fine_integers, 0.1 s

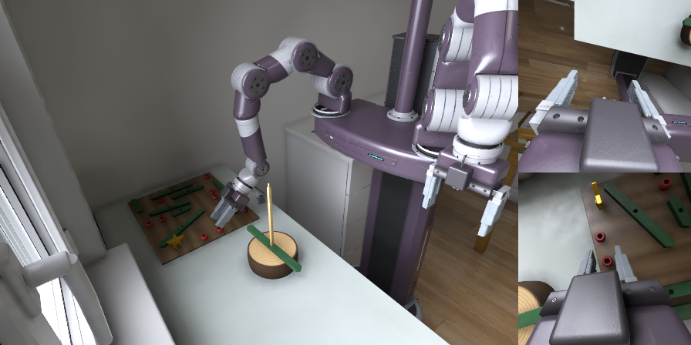R 497 -251 838, 70 -10 -70, -14 -99 0, 37. L 282 347 1120, 0 0 -100, 0 -100 0, 94. Base. Camera 842 544 1529, -47 -71 -52, -81 58 -6
49708,-25081,83836,28399,-1964,11852,3681,28197,34660,112036,-31391,-6,-16,9400,0,0,0

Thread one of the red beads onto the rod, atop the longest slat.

49694,-25117,83594,28401,-1959,11849,3681,28190,34680,112031,-31388,-6,-19,9400,6,20,-1
